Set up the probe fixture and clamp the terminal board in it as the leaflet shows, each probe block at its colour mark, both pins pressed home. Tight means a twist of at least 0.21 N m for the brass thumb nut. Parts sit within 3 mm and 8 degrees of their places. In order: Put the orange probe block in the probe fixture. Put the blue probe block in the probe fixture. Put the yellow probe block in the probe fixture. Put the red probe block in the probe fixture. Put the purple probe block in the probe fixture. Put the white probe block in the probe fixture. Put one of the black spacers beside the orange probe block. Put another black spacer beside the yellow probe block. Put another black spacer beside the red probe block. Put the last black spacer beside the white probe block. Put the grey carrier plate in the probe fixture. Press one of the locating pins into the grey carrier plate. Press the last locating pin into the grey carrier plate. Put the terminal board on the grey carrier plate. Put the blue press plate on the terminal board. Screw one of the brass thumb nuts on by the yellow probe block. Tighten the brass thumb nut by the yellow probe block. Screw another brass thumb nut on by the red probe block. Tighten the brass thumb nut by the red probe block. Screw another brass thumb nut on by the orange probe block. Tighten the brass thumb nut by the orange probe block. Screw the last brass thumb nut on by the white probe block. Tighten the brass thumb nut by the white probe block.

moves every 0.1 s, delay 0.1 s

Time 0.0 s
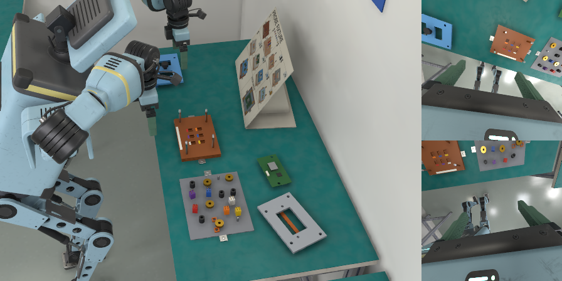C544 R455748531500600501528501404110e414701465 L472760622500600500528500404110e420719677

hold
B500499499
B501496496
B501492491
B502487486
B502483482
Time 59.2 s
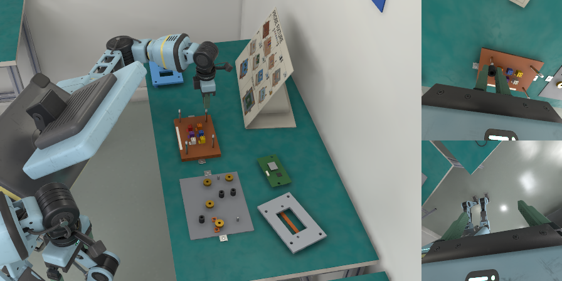C544 R426748409500600501471501404110e356701376 L494809618500600500519500402017e420765637

hold
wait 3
L500501500
L500503500
L500505500
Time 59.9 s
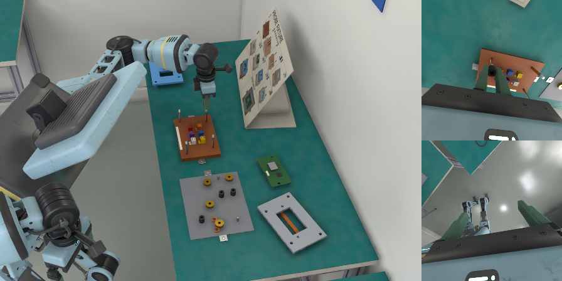C544 R426748409500600501471501404110e356701376 L495809618500600500519500402017e420765637

L500506500
L500507500
L500507500
L500507500
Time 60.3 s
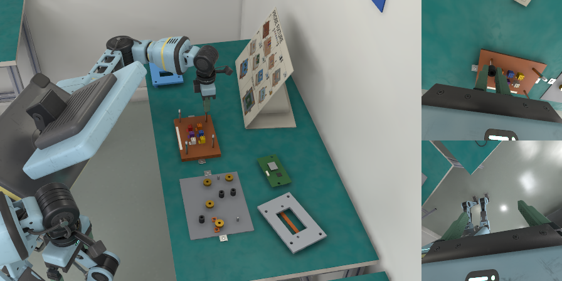C544 R426748409500600501471501404110e356701376 L495812618500600500519500402017e420765637

L500507500
L500505500
hold
hold
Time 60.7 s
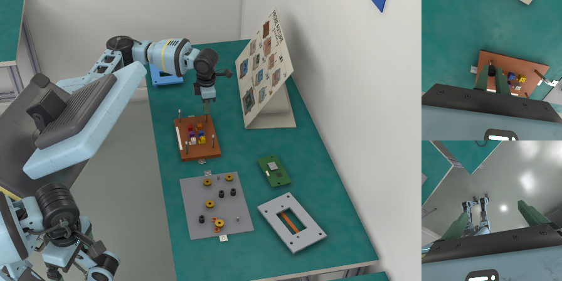C544 R426748409500600501471501404110e356701376 L495815618500600500519500402017e420765637

hold
L500506500
L500513500
L500521500
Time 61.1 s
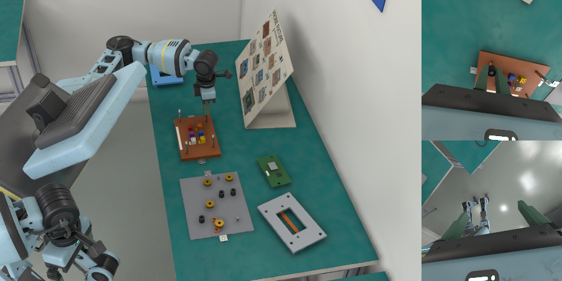C544 R426748409500600501471501404110e356701376 L494817618500600500519500402017e420765637

L500525500
L500521500
L500513500e501504499
L500506500
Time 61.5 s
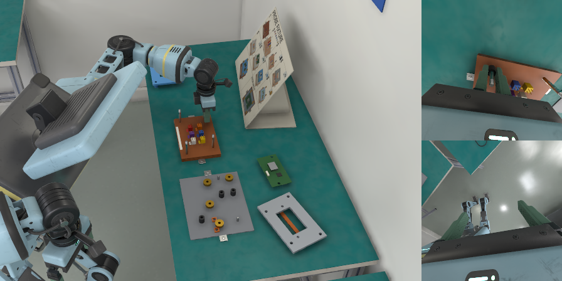C544 R426748409500600501471501404110e356701376 L494826618500600501519501402017e420765637

hold
hold
L500501500500500501510
hold
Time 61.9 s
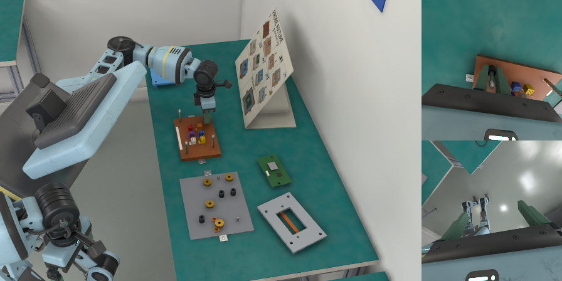C544 R426748409500600501471501404110e356701376 L495826618500600501519501402019e420766637

hold
hold
L500496500
L500490500
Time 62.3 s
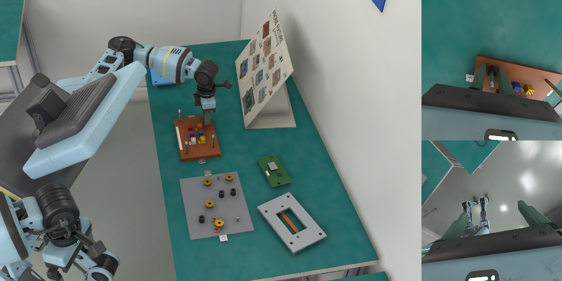C544 R426748409500600501471501404110e356701376 L494827618499600501519501402027e420766637

L500481500
L500470500
L501465497500500499500
L503467490
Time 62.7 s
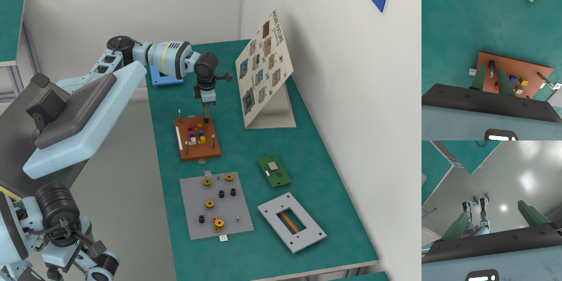C544 R426748409500600501471501404110e356701376 L495816617500600500519500402027e420766637

L506475477
L510485462
L513495452
L514501448
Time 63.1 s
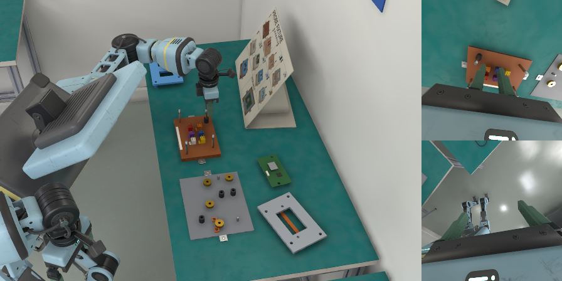C544 R426748409500600500471501404110e356701376 L498807605500600500519500402027e426763636

L513504447
L513505447
Re499500500 L514504447e537484480
L514504447
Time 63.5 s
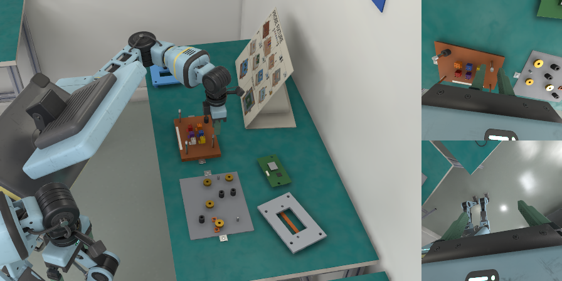C544 R426748409500600500471501404110e356701376 L504809582500600501519501402027e441757630

L514504447
L513506447
L513506447
L514507447e534490464
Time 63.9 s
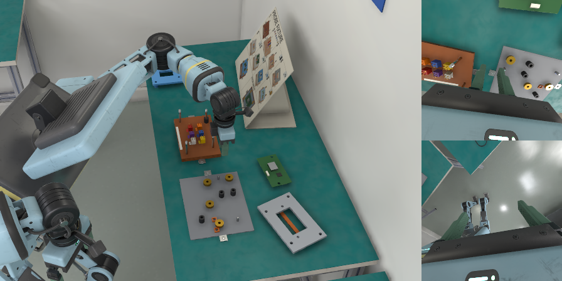C544 R426748409500600500471501404110e356701376 L511811559500600501519501402027e457751618

L513510450e531492463
L512512455e527496464
L509515464
L507518473499500500500
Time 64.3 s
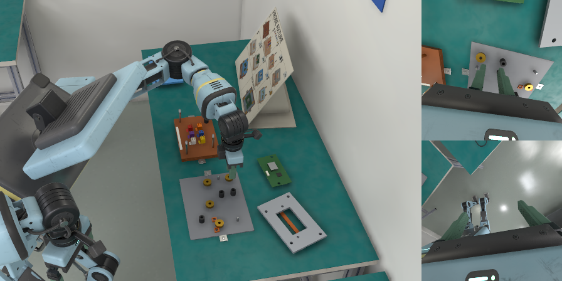C544 R426748409500600500471501404110e356701376 L516815538500600501519501402027e471748602

L504518484
L502514493
L501508499
hold
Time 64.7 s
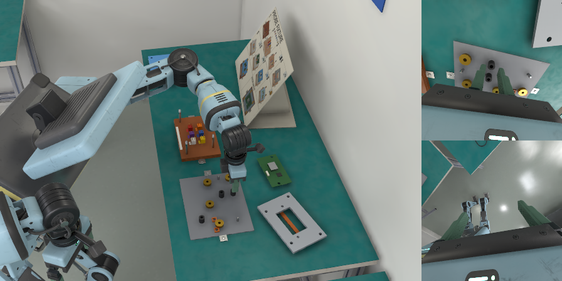C544 R426748409500600501471501404110e356701376 L518822532500600500519500402027e476750595

hold
L500500500
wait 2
L500504500
L499508500
L500512500
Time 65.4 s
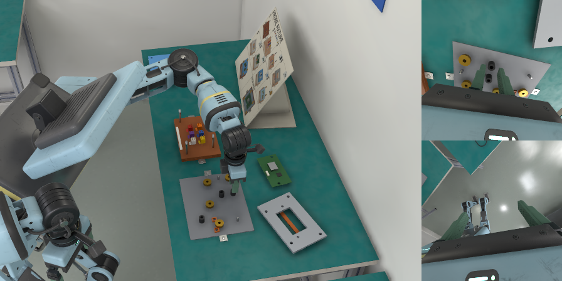C544 R426748409500600501471501404110e356701376 L518823532500600500519500402027e476751595

L500513500
L500512500
L500508500
hold
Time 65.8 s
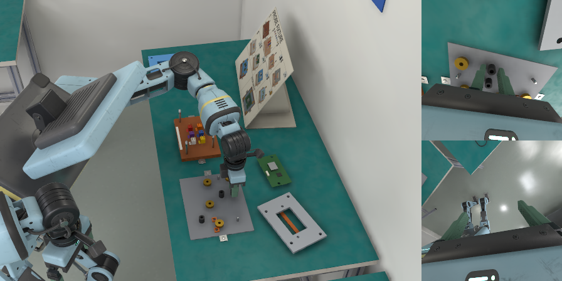C544 R426748409500600501471501404110e356701376 L518828533500600500519500402027e477753595

hold
L499500500500500500473
hold
hold
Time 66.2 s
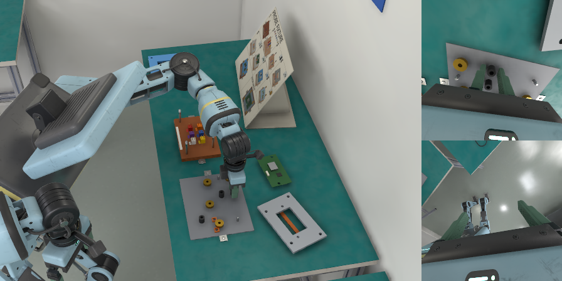C544 R426748409500600501471501404110e356701376 L518829532500600500519500402021e477754595

hold
L500499500
L500494501
L499487504
L496479513e492489513
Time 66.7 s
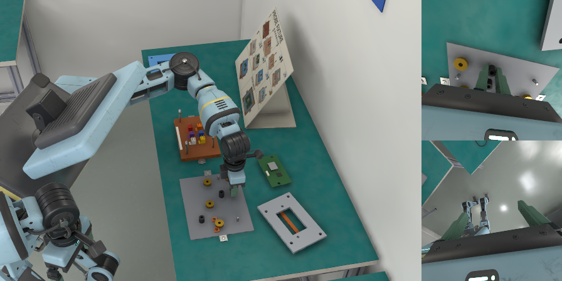C544 R426748409500600501471501404110e356701376 L518828533500600500519500402016e477754595

L493472522
L490471533
L488473541
L486476546
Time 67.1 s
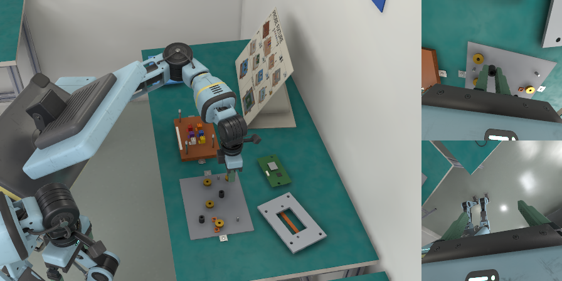C544 R426748409500600501471501404110e356701376 L515817542501600500519500402016e470749604

L484478548
L484481550
L485483550
L485488548
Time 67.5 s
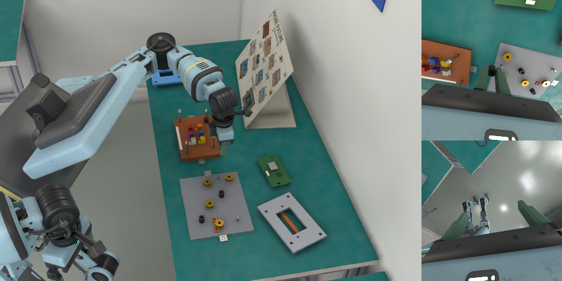C544 R426748409500600501471501404110e356701376 L508808562501600500519500402016e456751620

L486493544
L490502535
L493510524
L496513512
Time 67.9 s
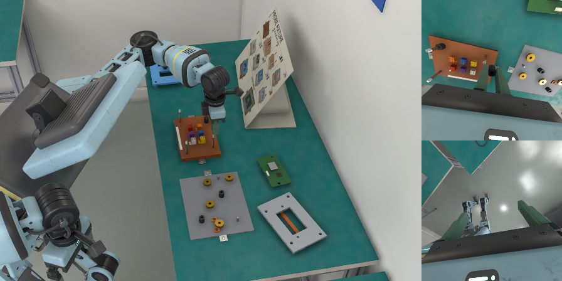C544 R426748409500600501471501404110e356701376 L502805581500600500519500402016e442756629

L499511504
L500506501
hold
hold
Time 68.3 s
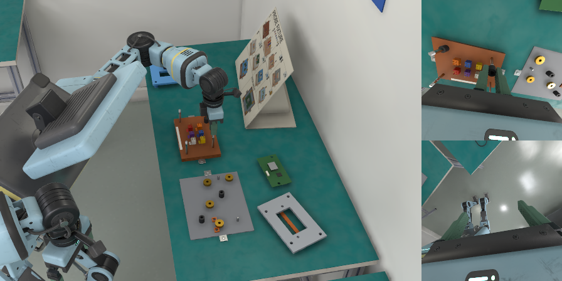C544 R426748409500600501471501404110e356701376 L501809584500600500519500402016e439757631

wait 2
L500502499
L500503499
L500505500
L500506500
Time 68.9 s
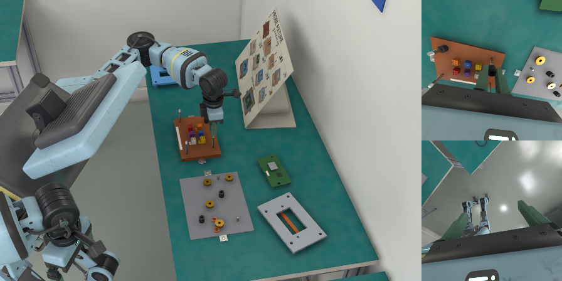C544 R426748409500600501471501404110e356701376 L501810584500600500519500402016e439757631

L500507500
L500507500
L500507500
L500507500
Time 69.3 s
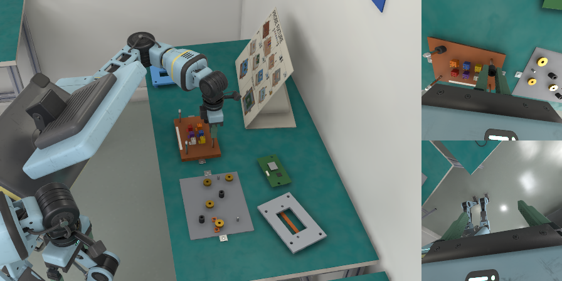C544 R426748409500600501471501404110e356701376 L501813584500600500519500402016e439758631

L500505500
hold
hold
hold
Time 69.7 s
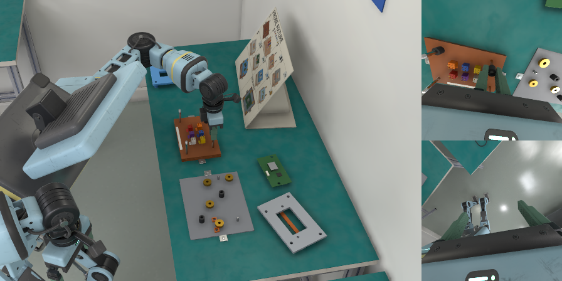C544 R426748409500600501471501404110e356701376 L501815584500600500519500402016e439758631

L500506500
L500513500
L500521500
L500525500
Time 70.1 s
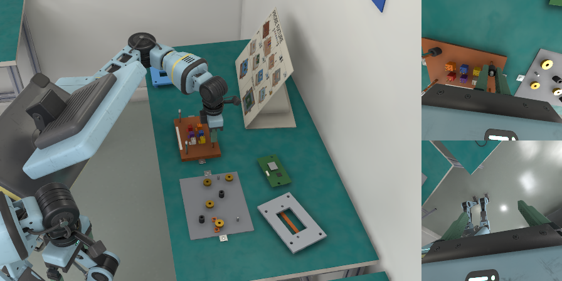C544 R426748409500600501471501404110e356701376 L501819584500600500519500402016e439758630

L500521500
L500513500
L500506500
hold
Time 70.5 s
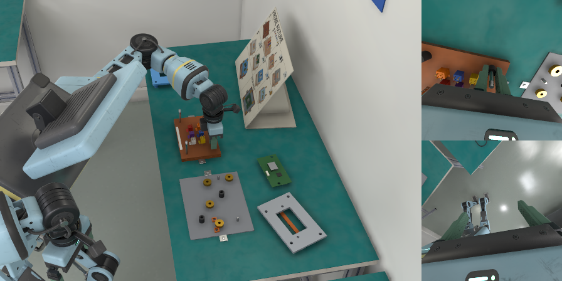C544 R426748409500600501471501404110e356701376 L501826584500600500519500402016e440759630

hold
L500501500500500500511
hold
hold
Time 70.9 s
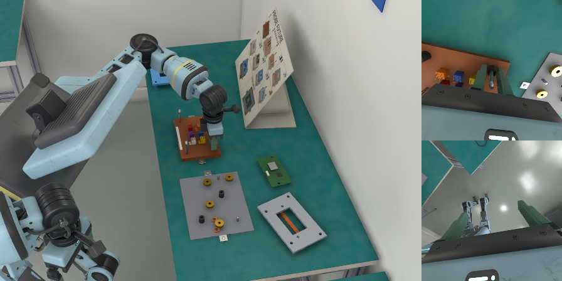C544 R426748409500600501471501404110e356701376 L501827584500600500519500402027e440759630

hold
L500497500
L500492500
L500482500
L500472500
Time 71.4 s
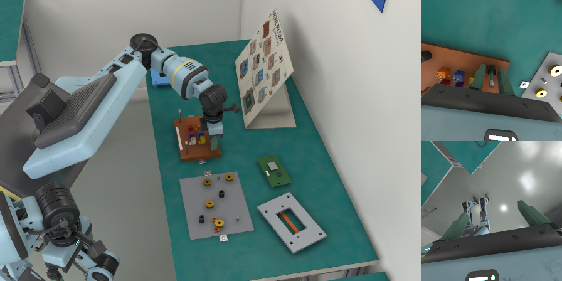C544 R426748409500600501471501404110e356701376 L501825584500600500519500402027e440759630

L501467498
L501468495
Re499500500 L502474486e510490495
L503482473
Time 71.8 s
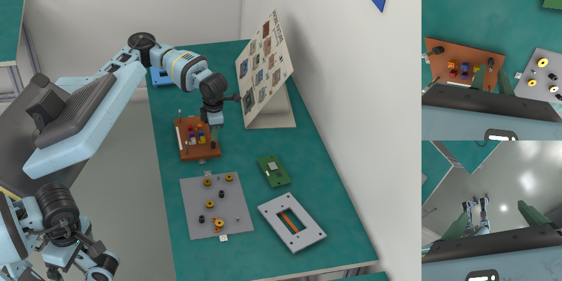C544 R426748409500600501471501404110e356701376 L501812583500600500519500402027e440758630

L505489462
L505498454
L506503450
L506507449e534487471
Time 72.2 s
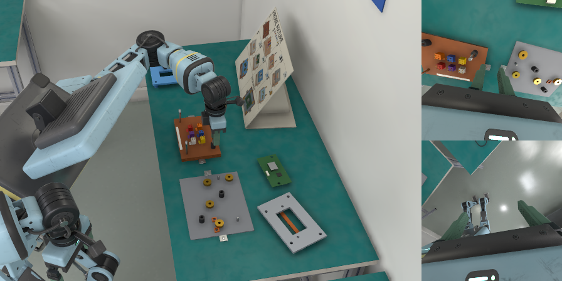C544 R426748409500600500471501404110e356701376 L503807568500600501519500402027e450752624

L506509449e533486468
L506511450
L506515454
L505517460
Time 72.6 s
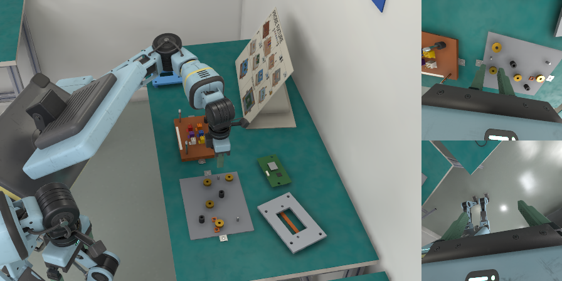C544 R426748409500600500471501404110e356701376 L506811546500600501519501402027e465747610

L504519469
L502520479
L501518488
L501513495
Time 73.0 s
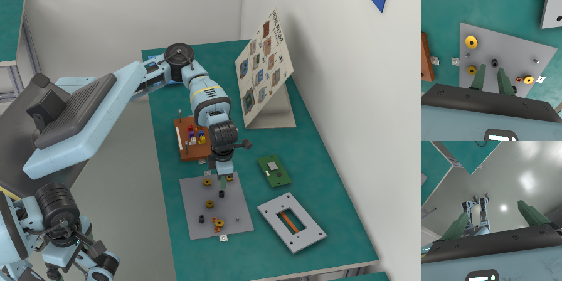C544 R426748409500600500471501404110e356701376 L508819532500600501519501402027e474749599

L500508499
hold
hold
hold
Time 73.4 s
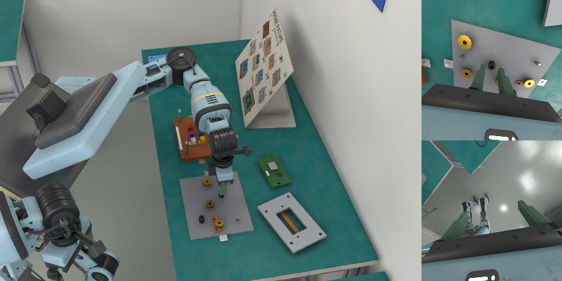C544 R426748409500600501471501404110e356701376 L508823530500600500519500402027e475751598

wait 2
L500504500
L500508500
L500512500e502501497
L501513500
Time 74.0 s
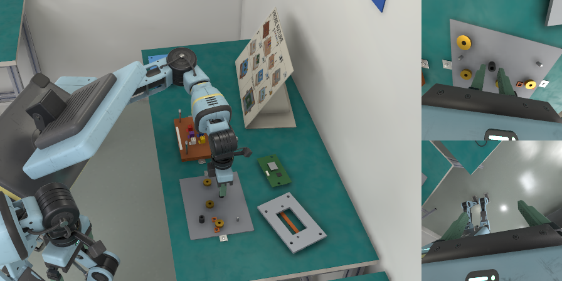C544 R426748409500600501471501404110e356701376 L508825530500600501519500402027e475751598

L500511500
L499508500
L500503500
hold
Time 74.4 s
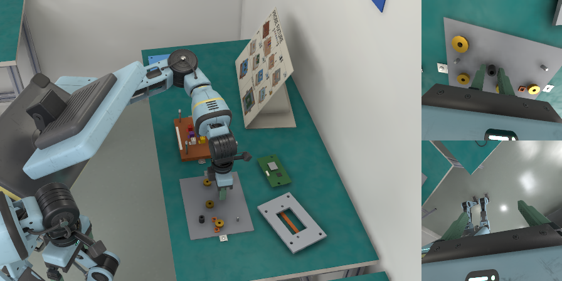C544 R426748409500600501471501404110e356701376 L508829530501600501519500402027e475752597

hold
L500500500500500500473
hold
hold
hold
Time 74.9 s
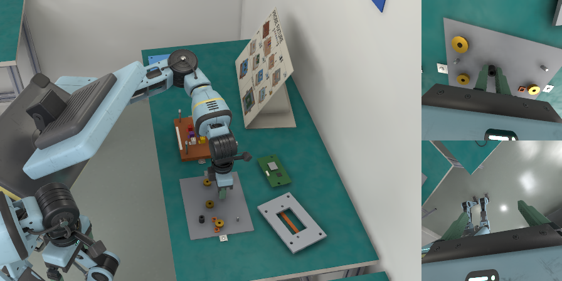C544 R426748409500600501471501404110e356701376 L508829530501600500519500402017e476753597

L500499500
L499494502
L498488505
L494481514
L489476525
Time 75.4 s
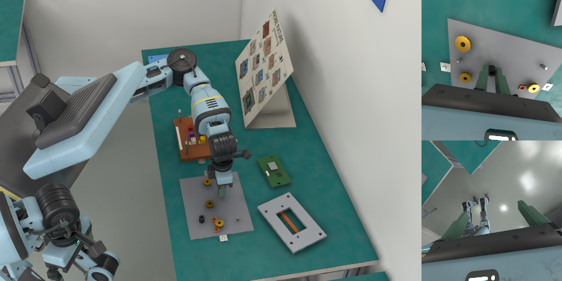C544 R426748409500600501471501404110e356701376 L508827531501600501519500402016e475752598

L484476536
L482479543
L480482547
L479485549
